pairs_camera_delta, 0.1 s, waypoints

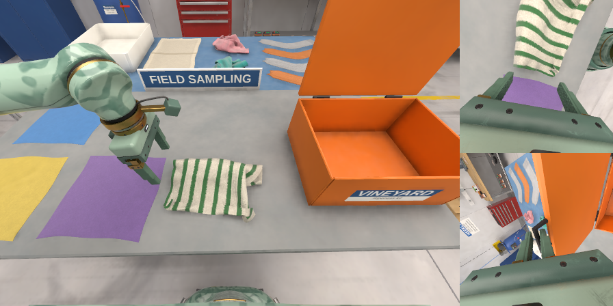R 394 -382 321, -19 -17 97, -1 98 18, 15. L -167 20 427, 14 61 78, 1 79 -61, 90. Base. Head 0 52. Camera 469, 0 -62 -78

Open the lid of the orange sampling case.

R: position x=+0 y=-9 z=+7 rotation rx=+0.0 ry=+0.7 rz=+0.1 grip=-1 | L: position x=+1 y=+1 z=+0 | base forward=+0 left=+0 turn_left=+0.0 | head pan=+0.5 tilt=+0.0
